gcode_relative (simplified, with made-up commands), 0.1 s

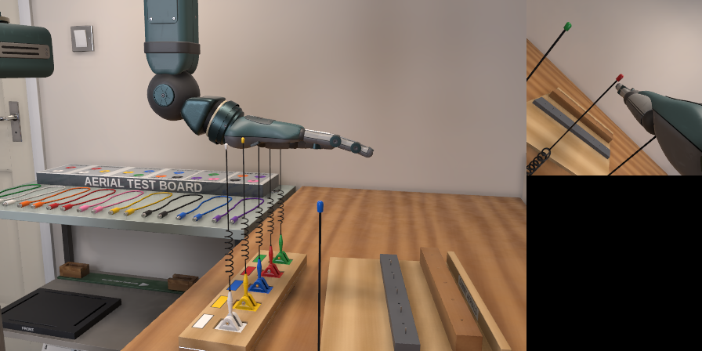R 169 -516 177, 7 -42 -91, 16 -89 42, 30, tips 55 104 75, 27 143 97, 4 153 102. Base. Camera -522 -756 342, 90 40 -19, 40 -92 -1

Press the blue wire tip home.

G91 G1 X-0.1 Y-0.1 Z6.7 A0.0 B0.0 C0.0 S30.0
